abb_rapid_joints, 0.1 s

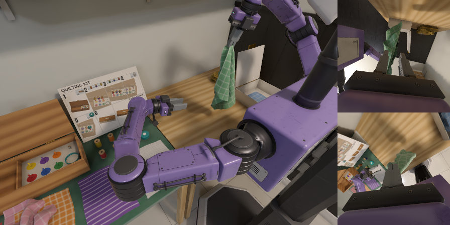R joints 124 28 109 94 -11 -140 -21, 402 -55 459, 22 13 -97, -47 -85 -22, 2. L joints 87 77 83 109 9 -78 -73, 425 170 220, -16 -96 -21, 99 -17 0, 30. Torso joints 691. Base. Camera -65 541 717, 64 -38 -67, -53 -85 -2
T_ROB_R: MoveAbsJ [123.9,28.4,108.9,94.2,-11.4,-139.6,-20.6], vmax, fine, tool0;
T_ROB_R: g_MoveTo 1.9;
T_ROB_L: MoveAbsJ [87.4,76.9,82.8,108.9,9.0,-78.1,-72.7], vmax, fine, tool0;
T_ROB_L: g_MoveTo 29.9;
Set_torso [690.7];
Set_base [0.0,0.0,0.0];

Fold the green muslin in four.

T_ROB_R: g_MoveTo 2.9;
Set_base [0.1,0.0,0.0];
